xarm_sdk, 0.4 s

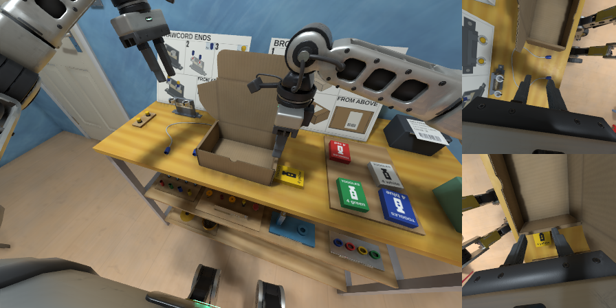R 428 -41 118, 0 0 -100, 99 -12 0, 50. L 506 276 238, -3 -24 -97, -99 12 0, 32. Base. Head 12 47. Camera 118 17 395, 67 14 -73, 21 -98 0
right.set_servo_cartesian([428.3, -41.5, 117.7, -179.8, -0.2, 83.3])
right.set_gripper_position(388)
left.set_servo_cartesian([506.0, 275.5, 237.7, 179.8, -14.1, -97.1])
left.set_gripper_position(247)
base.move(0.0, 0.0, 0.0)
head.move(12.1, 46.9)

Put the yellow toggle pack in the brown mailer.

right.set_servo_cartesian([420.4, -87.3, 91.4, -179.8, -0.1, 81.7])
right.set_gripper_position(573)
left.set_servo_cartesian([506.0, 275.4, 237.7, 179.8, -14.0, -97.1])
base.move(-0.1, 0.0, 0.0)
